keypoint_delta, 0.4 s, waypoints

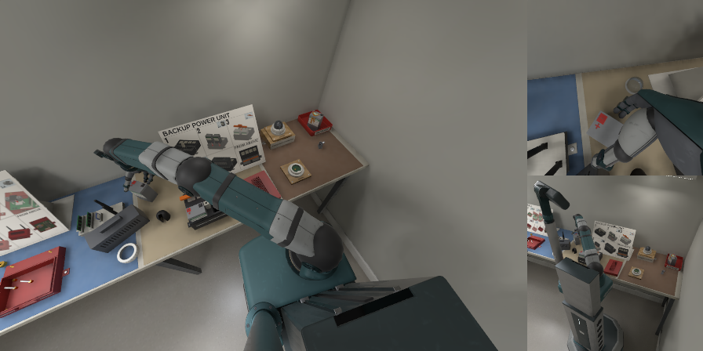R -550 662 385, -42 78 -47, 24 59 77, 81, tips 15 -1 124, 21 95 125, 4 95 125. Base. Camera 1570, 0 84 55, 100 0 0

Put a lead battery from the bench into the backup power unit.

R500530500508521527491480473t500516500i500480500m500482500 B500500500
